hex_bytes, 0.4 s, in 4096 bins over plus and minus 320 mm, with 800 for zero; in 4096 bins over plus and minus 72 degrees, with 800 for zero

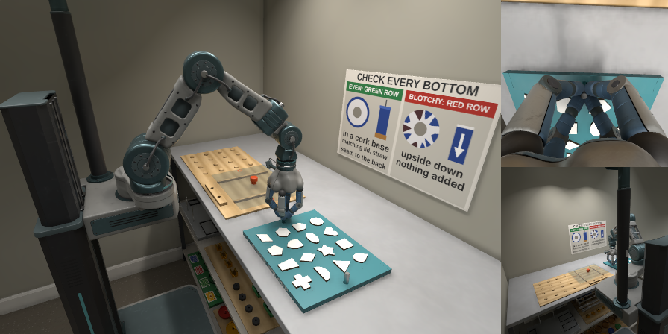R 102 507 797, 0 100 0, 95 0 -30, 7, tips 0 -14 157, 13 0 157, 0 12 158, -12 0 157. Base. Camera 558, -1 40 92, 100 1 0

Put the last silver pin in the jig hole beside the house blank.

800801818800800800FFF800800800800800800800800800800800800800800800
